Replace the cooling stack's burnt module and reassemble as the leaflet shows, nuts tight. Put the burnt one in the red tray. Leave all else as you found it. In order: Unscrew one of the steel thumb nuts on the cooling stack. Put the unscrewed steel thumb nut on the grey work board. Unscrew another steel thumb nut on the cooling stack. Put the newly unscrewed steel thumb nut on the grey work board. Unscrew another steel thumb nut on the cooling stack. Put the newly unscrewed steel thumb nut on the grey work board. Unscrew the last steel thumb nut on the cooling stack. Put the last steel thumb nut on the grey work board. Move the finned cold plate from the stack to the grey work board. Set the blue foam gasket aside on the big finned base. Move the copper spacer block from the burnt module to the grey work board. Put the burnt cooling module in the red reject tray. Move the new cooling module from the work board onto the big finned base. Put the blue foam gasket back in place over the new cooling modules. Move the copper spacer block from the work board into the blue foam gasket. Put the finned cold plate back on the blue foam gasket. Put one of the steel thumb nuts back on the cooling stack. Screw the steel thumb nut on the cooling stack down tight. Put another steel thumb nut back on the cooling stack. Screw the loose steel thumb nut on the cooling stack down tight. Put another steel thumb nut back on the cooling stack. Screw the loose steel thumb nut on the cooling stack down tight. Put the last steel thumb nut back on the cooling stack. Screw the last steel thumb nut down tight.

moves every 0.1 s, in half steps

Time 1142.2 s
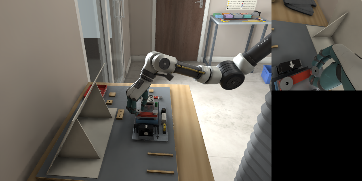C531 R502629419500600501427501432023t515528624i524565625m506565625r490540562l479539556e597596432

R502494500498428498500r500500502l500500502
R504494497496468499500i500501500r500500502
R505498497498492498500r500500502l500500502
hold
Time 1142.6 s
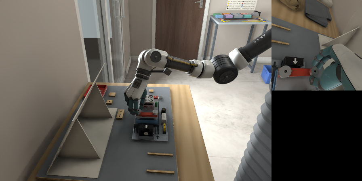C531 R502629418500600500445500417024t515527624i524566625m506565625r490540565l478539558e591591435

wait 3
Rr500500501l501500501
R502498500
hold
hold
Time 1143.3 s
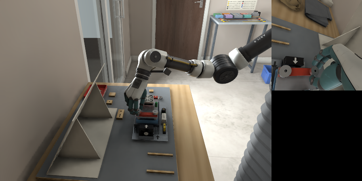C531 R502629419500600500445500417023t515527624i524566625m506565625r490540566l479539559e591590435

R504496497500502500500t500503500i500498500m500496500
R504496497500504500500t500504500i500497500m500495500
R504498497500506502500t500504500i500496500m500495500
R502496498500512502500t500499500i500496500m500499499
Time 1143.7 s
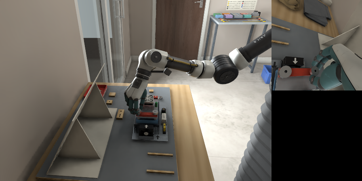C531 R502629419500600500443500418019t514529624i524563625m506562626r490540566l479539559e592591435

R502498498500546500500i500496500m500500499
R504498497500582500500t501505499i499500500m500497499
R505498497500602500500t501512497i499498499m500494498r500500497l500500498
R504494499502608500500t502516496i499496498m500492497
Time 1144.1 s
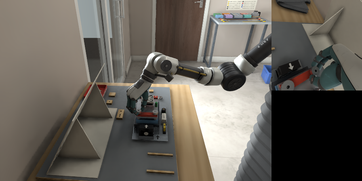C531 R502629418500600500415500447018t514529624i524562625m506562625r490540566l479539559e600599430

R502496498502608500500t502513496i499494498r500500497l500500497
R502496498502608500500i499493498m500491497r500500497
R502496498502606502500r500500497l501500498
R502496498502608500500r500500497l501501498
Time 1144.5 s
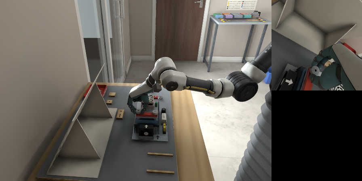C531 R502629419500600499405500530015t515531624i524562625m506561625r490540562l479539556e603600415

R502494498502610500500i499494498r500500497l501501498
R502496498502608500500
R502494498502606500500r500501497l500500498
R502494498502600498500
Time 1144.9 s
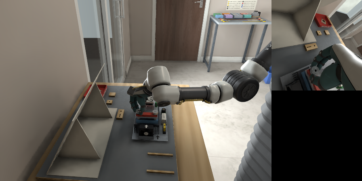C531 R502629419499600499453500588015t515531624i524561625m506561625r491541559l479540554e594591404

R504494497502566498500l500500498
R504494497502528500500
Rt502513497r499501499l500501499
Rt501508498i499497499m499494497
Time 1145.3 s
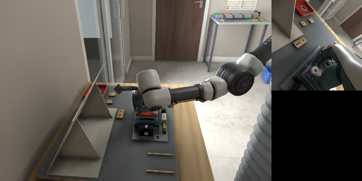C531 R502629419500600500481500598015t515531624i524561625m506561625r490541557l479541552e588584402

Rr499501499
Rr500501499l500501499
Rt501505499i500498500m500497499
R504494497500498500500t500501500i500499500m501500500r500499500l500499500
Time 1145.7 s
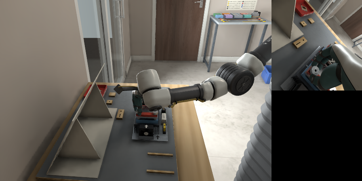C531 R502629419500600500480500598016t515530624i524563625m506561625r490543556l478542551e587584402

R502494498500478500500t500498500i500502500m501502500r500499501l500499501
R502496498500442500500t500497500i500502500m500502500
R504496499500414500500
R504498499500398500500t500499500
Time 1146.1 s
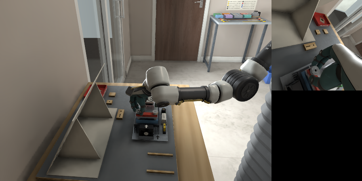C531 R502629418500600500447500585021t515528624i524564625m506564626r490541557l478541552e595592404

R502498500500394500500
R502496500500394500500i500499500
R502496500500390500500m500502500r500500501
R502496500498392500500
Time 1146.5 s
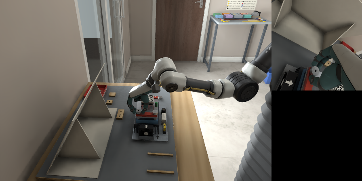C531 R502629418501600501401501514021t515528624i524564625m506565626r490541557l478541552e603600415

R502498500498392500500i500501500m500502500l501500501
R502496500498392500500r500500502
R502496500498392500500r500499504l500500502
R504496499498390500500i500501500r500499504
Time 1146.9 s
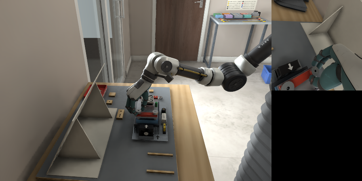C531 R502629418500600501419500441023t515528624i524565625m506566626r490541560l478541553e599598431

R504496499498404500500r500499504l501497503
R502494498498444500500l501498503
R502494498498480498500r500500502
R504496499r500500502l500500502
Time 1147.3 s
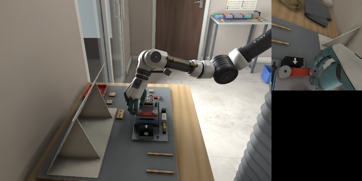C531 R501629418500600500445500417023t515527624i524565625m506566626r490540564l479539557e591591435

hold
Rt501500500i500495500m500494499r500500502l500500503
R504498499500504500500
Ri500495500
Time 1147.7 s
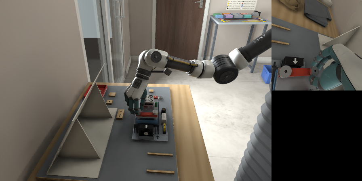C531 R502629418500600500444500417019t515527624i524562626m506562625r490540566l479539559e591591435

R504498499502506500500t500504500i500499500m500500499
R502496500502518500500t500509498i499498499m500498499r500500498l500501498
R502496500500554500500t501514497i499495498m500496498r500500497l501500497
R504496497500588500500t501513496i499494498m500494498l501501497
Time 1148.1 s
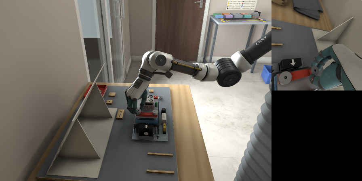C531 R502629419500600500430500429016t515530624i524562625m506561624r490540564l479539558e595594434

R503496495500604500500t502513497i499492498m500494498r500500497l501501497
R503496495502606500500m500493498r500500497
R501496496502608500500l500500498
R502498498502610502500r500500497l500500498
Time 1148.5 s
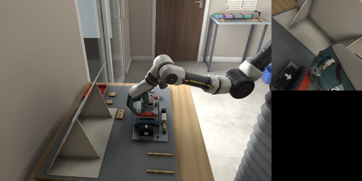C531 R502629419501600500400501496015t514531624i524561626m506561625r490540561l479540555e603601422

R504498497502608502500
R503496495502608500500t503514496m500495498r500501497l500501498
R501496496502608500500
R501498496502608500500
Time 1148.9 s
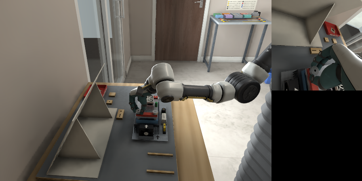C531 R502629419500600500433500574015t515531624i524561626m506560625r490541558l479541552e599597408

R501496496502604500500t503513496r499501498l500501498
R502496498502594500500
R502496498502558500500
R502496498500524498500r500502499
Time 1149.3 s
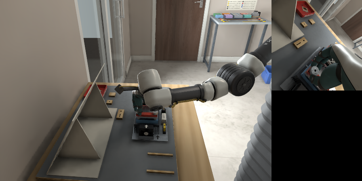C531 R502629419500600501480499598015t514530624i524561626m506561625r490542556l478542551e588585402

hold
R502496498500500500500
hold
Rt504509497i499495498m499496498
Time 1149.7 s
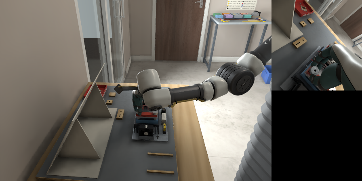C531 R502629419500600500481500598015t515531624i524561626m506561625r490543556l478542551e587584402

R502496498t503507499i499496499m500497499
R502496498500498500500t501502500i500499500m500499500
R502496498500488500500t499499500i500501500m501501500
R502496498500454500500t499497500i500503500m500503500
